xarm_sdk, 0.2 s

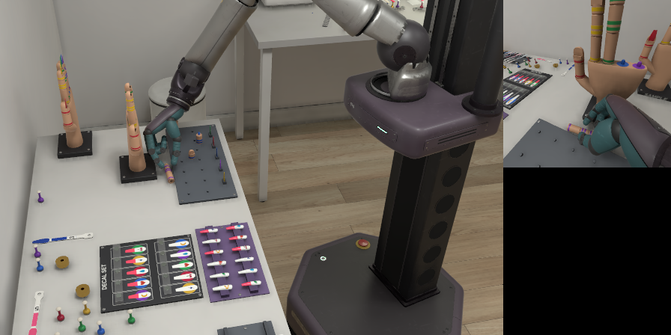R 572 -177 794, 5 59 -81, 99 -15 -5, 6, tips 15 32 124, 15 61 125, 6 44 74, -10 40 66, -22 39 60. Base. Camera 922 966 1629, -37 -72 -58, -90 44 1
arm.set_servo_cartesian([572.2, -177.2, 794.0, -176.2, -36.0, 79.0])
arm.set_gripper_position(53)
arm.move_thumb(15.0, 31.7, 123.9)
arm.move_index(15.4, 61.5, 125.4)
arm.move_middle(6.3, 43.8, 74.0)
arm.move_ring(-9.8, 40.2, 66.0)
arm.move_little(-21.5, 38.9, 59.6)
base.move(0.0, 0.0, 0.0)

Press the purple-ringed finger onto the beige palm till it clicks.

arm.set_servo_cartesian([573.0, -177.6, 780.2, -176.3, -35.9, 78.9])
arm.set_gripper_position(50)
arm.move_thumb(15.5, 32.4, 123.5)
arm.move_index(15.6, 61.7, 125.0)
arm.move_middle(6.1, 43.3, 73.7)
arm.move_ring(-9.9, 40.4, 65.7)
arm.move_little(-21.1, 39.0, 59.3)
